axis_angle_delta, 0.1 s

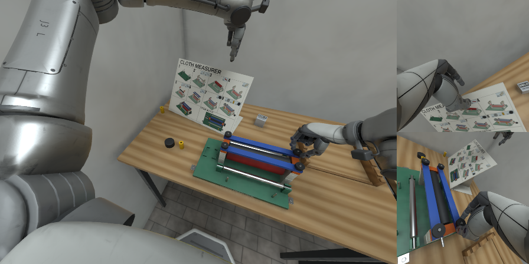R 516 -205 143, 0 0 -100, 69 72 0, 9, tips 16 34 133, 17 69 135, 7 48 68, -11 47 60. L 765 107 341, 0 0 -100, -100 -1 0, 24, tips 14 -23 134, 16 -79 136, 7 -47 80, -11 -43 71. Base. Camera 131 27 543, 64 24 -73, 35 -94 0

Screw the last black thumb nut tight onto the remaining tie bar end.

right position: 0.0 -0.1 0.1; rotation: -0.87 -0.47 0.15 0.3; gripper: 0.0; thumb: 0.5 3.8 -1.8; index: 0.8 -3.9 -2.0; middle: 0.0 0.0 0.0; ring: 0.0 -0.1 0.0
left position: 0.0 0.0 0.0; gripper: 2.4; thumb: 0.0 0.0 0.0; index: 0.0 0.0 -0.1; middle: 0.0 0.0 0.0; ring: 0.0 0.0 0.0
base: 0.0 0.0 0.0
